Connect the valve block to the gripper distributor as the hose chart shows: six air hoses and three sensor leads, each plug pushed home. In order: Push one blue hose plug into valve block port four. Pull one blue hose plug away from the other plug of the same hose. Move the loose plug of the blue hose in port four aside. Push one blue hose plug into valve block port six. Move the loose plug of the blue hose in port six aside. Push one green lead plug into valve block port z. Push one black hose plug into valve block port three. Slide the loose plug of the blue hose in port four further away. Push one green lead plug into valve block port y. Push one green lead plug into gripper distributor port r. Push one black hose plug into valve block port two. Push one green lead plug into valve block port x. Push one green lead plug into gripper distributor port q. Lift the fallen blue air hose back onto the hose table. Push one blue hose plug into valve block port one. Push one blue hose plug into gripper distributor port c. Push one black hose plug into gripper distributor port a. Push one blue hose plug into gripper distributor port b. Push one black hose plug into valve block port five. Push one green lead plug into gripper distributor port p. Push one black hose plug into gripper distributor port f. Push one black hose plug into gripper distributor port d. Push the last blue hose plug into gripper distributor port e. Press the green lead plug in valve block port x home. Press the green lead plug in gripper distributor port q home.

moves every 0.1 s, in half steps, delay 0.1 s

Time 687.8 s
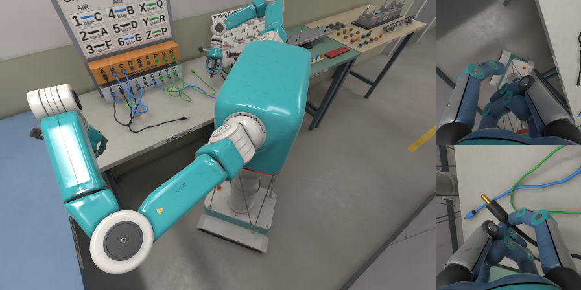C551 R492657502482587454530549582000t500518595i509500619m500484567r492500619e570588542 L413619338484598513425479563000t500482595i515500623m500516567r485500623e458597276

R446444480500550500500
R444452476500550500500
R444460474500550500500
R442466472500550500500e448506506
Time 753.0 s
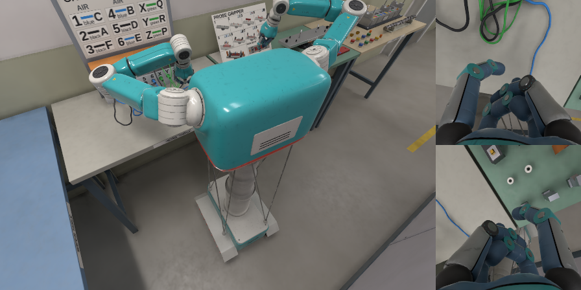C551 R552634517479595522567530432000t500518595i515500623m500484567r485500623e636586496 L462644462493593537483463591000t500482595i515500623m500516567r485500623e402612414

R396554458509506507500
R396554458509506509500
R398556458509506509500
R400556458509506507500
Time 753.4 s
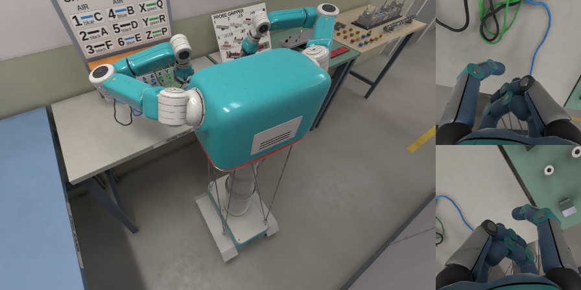C551 R529647508474592529562538431000t500518595i515500623m500484566r485500623e614595508 L462644462493593537483463591000t500482595i515500623m500516567r485500623e402612414

R403554459508504505500e384544527 Le500502500
R409554463506504506500e389540515
R415554466504504506500
R421554470504504504500
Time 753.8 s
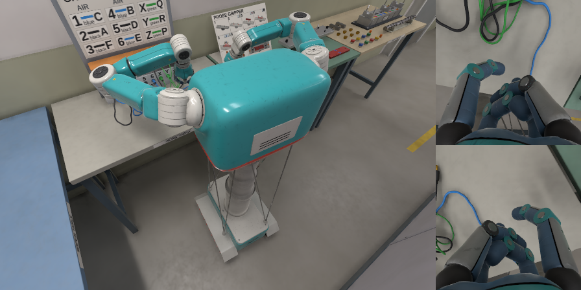C551 R511658501472590533558543431000t500518595i515500623m500484567r485500623e595602512 L462644462493593537483463591000t500482595i515500623m500516567r485500623e402612414

R424554472
R426554472502502502500
R428554474502502502500
R434550477502502502500
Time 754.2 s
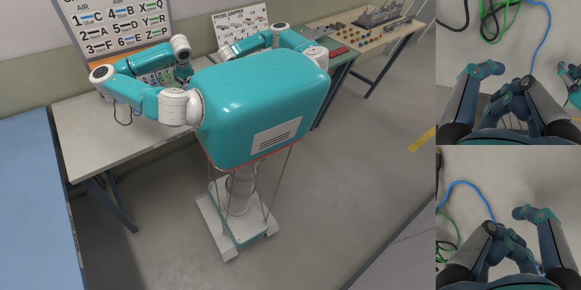C551 R492672494472589536556545431000t500518595i515500623m500484567r485500623e571615509 L462644462493593537483463591000t500482595i515500623m500516567r485500623e402612414

R444548480502502502500
R463542489
R482536497
R496532504500498502500
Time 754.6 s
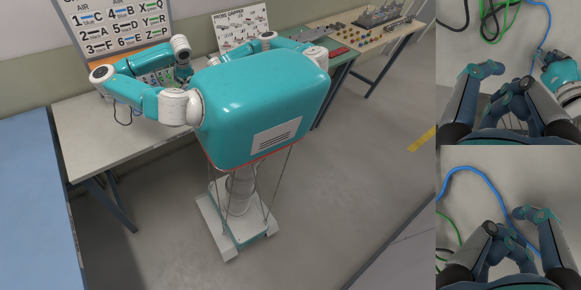C551 R483681491472589537555546431000t500518595i515500623m500484567r485500623e563620505 L462644462493593537483463591000t500482595i515500623m500516567r485500623e402612414

R509528507500496502500e512510501
R525516514500492502500
R543508517500488500500
R554508518500488498500
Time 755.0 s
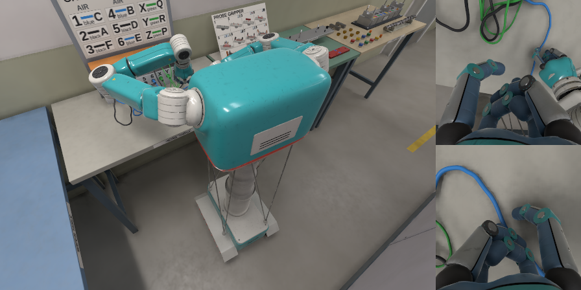C551 R485685493468588535558548433000t500518595i515500623m500484567r484500623e566622505 L462644461493593537483463591000t500482595i515500623m500516567r485500623e402612414

R556508518500488498500
R555506516500488496500
R557504514500490496500
R551492508502490498500
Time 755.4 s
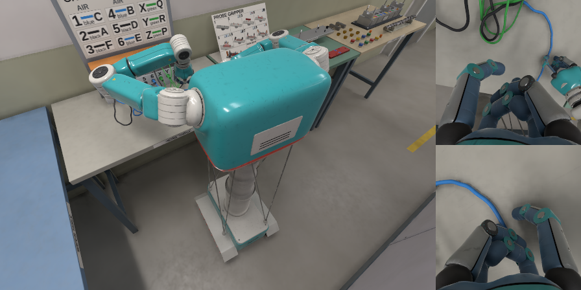C551 R495685497465588532564548439000t500518595i515500623m500484566r483500623e578620509 L462644461493593537483463591000t500482595i515500623m500516567r485500623e402612414

R539476505502486502500
R503460514504480506500e529462510
R472452528509474509500
R445460546509470513500r501500500
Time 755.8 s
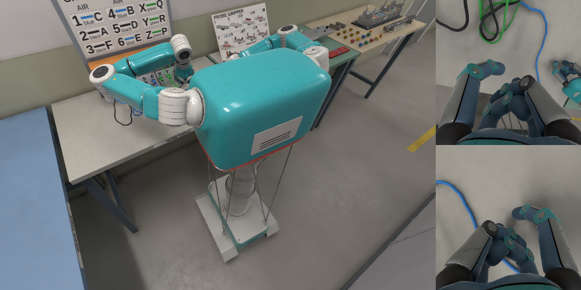C551 R498678501457585530570552452000t500518595i515500623m500484567r484500623e587614511 L462644462493593537483463591000t500482595i515500623m500516567r485500623e402612414

R431472564509466515500
R427482564509468517500e482490499
R428488556507470517500
R431498541505476514500
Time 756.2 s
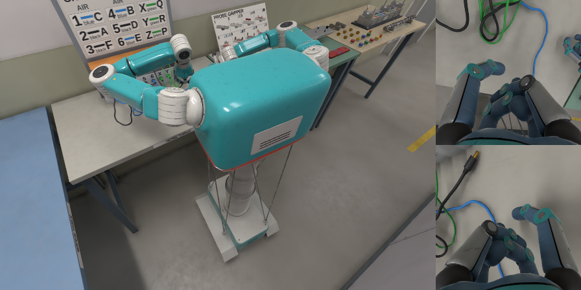C551 R484675512443578524573562470000t500518595i515500623m500484567r485500623e585611511 L462644462493593537483463591000t500482595i515500623m500516567r485500623e402612414

R436510529503482512500
R439516521503484510500
R445518516503486510500
R457512509503490508500
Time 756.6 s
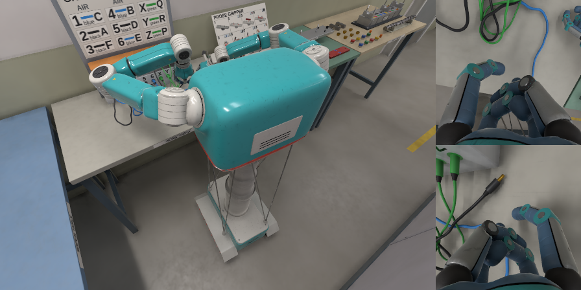C551 R470677518434573517571568482000t500518595i515500623m500484567r485500623e576614510 L462644462493593537483463591000t500482595i515500623m500516567r485500623e402612414

R472508506502494504500
R486502503502496502500e484498495
Re494496498
hold
